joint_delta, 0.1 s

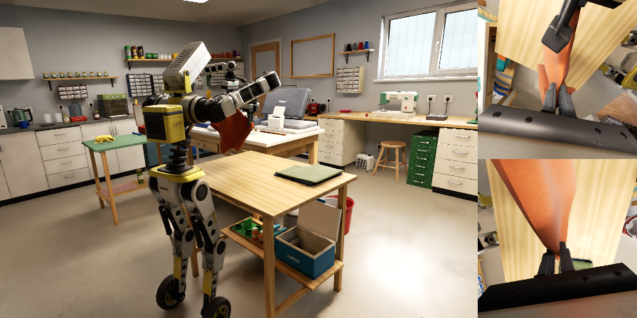R joints 117 34 -112 93 -63 77 -38, 468 -128 296, -1 13 -99, 100 1 -1, 11. L joints 124 2 -104 61 120 -105 -34, 469 19 428, 0 16 -99, -100 0 0, 7. Torso joints 469. Base. Camera -924 -1046 549, 78 57 -27, 58 -82 -5

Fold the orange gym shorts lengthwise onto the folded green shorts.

R487511514503511477494495 L510464491459488460484498 B500500500
